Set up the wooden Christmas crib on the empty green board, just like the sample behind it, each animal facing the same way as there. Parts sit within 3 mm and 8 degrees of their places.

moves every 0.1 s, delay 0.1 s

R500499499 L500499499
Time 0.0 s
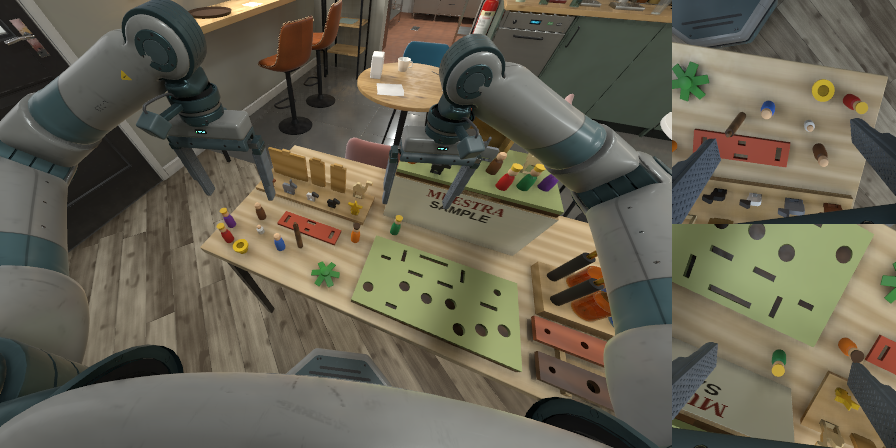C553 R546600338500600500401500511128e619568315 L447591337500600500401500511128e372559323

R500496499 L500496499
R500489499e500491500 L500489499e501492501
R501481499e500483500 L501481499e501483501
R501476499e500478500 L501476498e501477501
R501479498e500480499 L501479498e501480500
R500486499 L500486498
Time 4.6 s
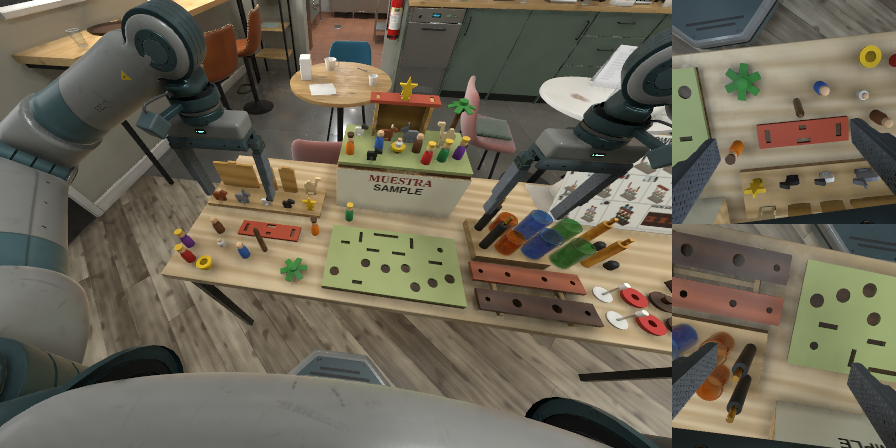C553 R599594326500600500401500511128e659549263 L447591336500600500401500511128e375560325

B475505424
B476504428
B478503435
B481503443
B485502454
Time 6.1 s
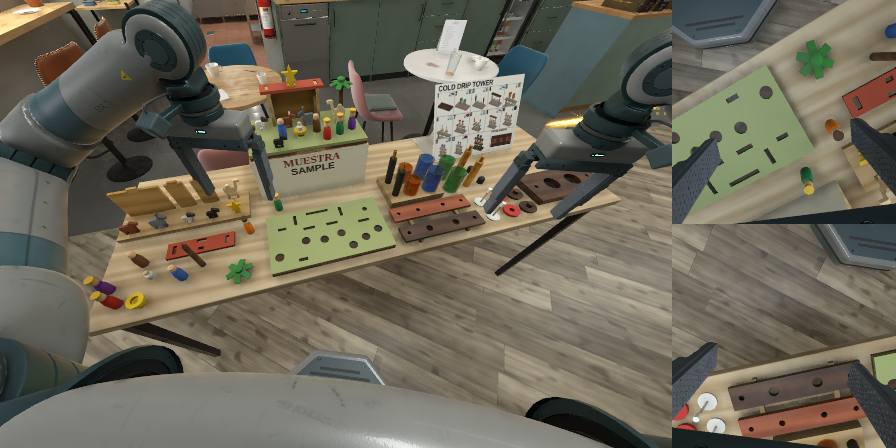C553 R599594326500600500401500511128e658549269 L446591336500600500401500510128e369558320

L453522478500490500460e449482446
L448530476500488500460e445489436
L446534475500486499460e451499432
L446536475500486500474
L446537475500486500500
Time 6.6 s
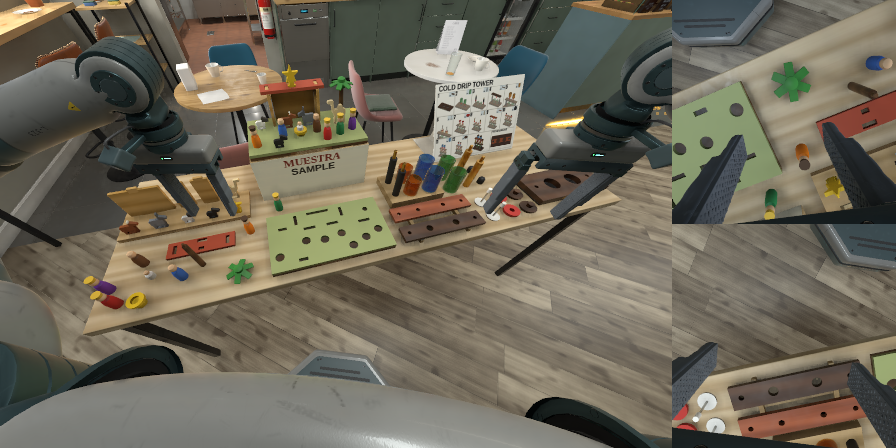C553 R599594326500600500401500511128e658549270 L427602328500600500400500495062e348555296

L446536475500487500500
L446536474500487500500
L446536474500486500500
L446536475500486501500
L446536475501486501500
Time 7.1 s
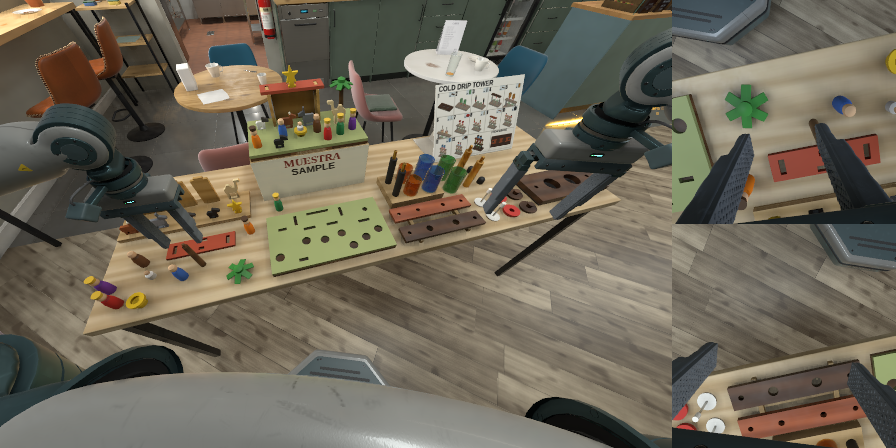C553 R599594326500600500401500511128e659549270 L406617318501600499403500476061e336553265

L446536475501487501500
L446536475501487500500e494483438
L446536475500487500500e497482444
L447536475500486500500e500484452
L447536475500486501500
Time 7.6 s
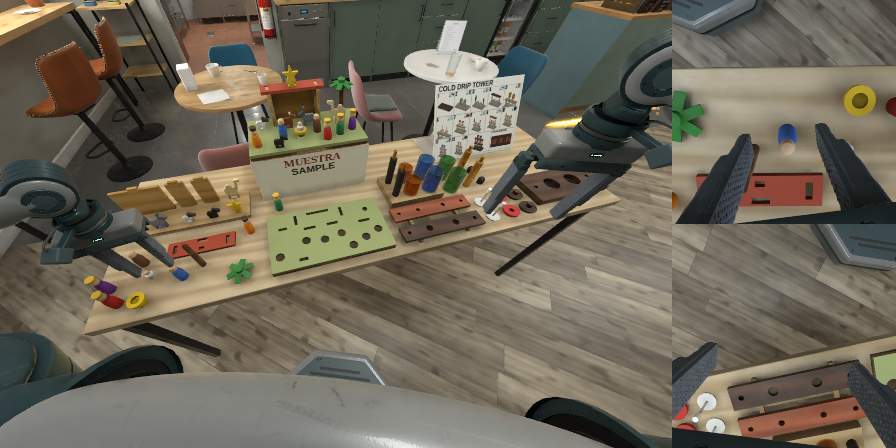C553 R599594326500600500401500511128e658549270 L384632309501600500409500458061e334546240

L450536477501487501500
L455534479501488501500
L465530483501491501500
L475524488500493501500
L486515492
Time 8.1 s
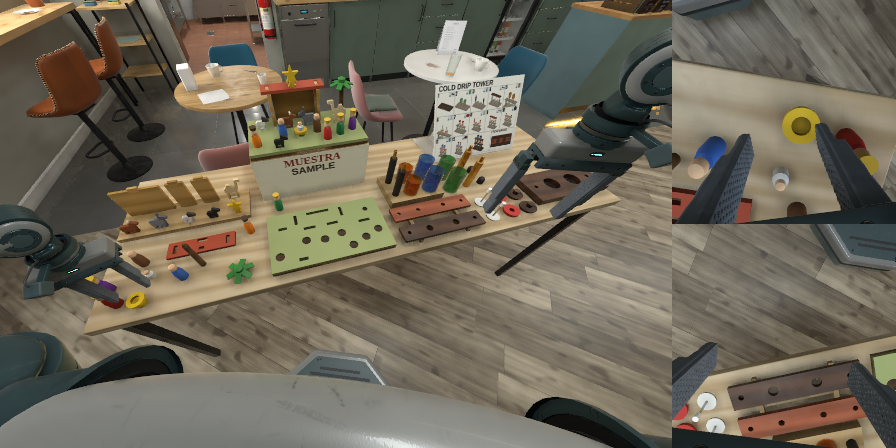C553 R599594326500600500401500511128e659549270 L366646301500600500417500444061e335541231

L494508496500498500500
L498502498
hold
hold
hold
